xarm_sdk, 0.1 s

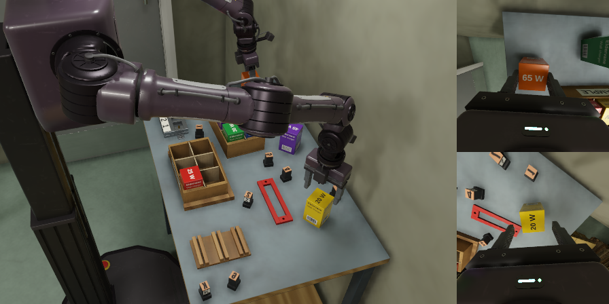R 597 -195 940, 0 0 -100, 56 -83 0, 80. L 600 415 904, 14 -1 -99, -4 -100 0, 55. Base. Camera 120 -866 1867, 21 68 -71, 96 -29 1
right.set_servo_cartesian([597.3, -194.9, 940.4, 179.9, -0.1, 34.3])
right.set_gripper_position(620)
left.set_servo_cartesian([599.7, 415.3, 904.1, 180.0, -7.9, -2.3])
left.set_gripper_position(428)
base.move(0.0, 0.0, 0.0)

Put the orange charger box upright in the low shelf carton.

right.set_servo_cartesian([597.4, -194.6, 940.3, 179.9, -0.1, 34.3])
left.set_servo_cartesian([599.6, 415.8, 910.5, 180.1, -7.9, -2.3])
left.set_gripper_position(417)
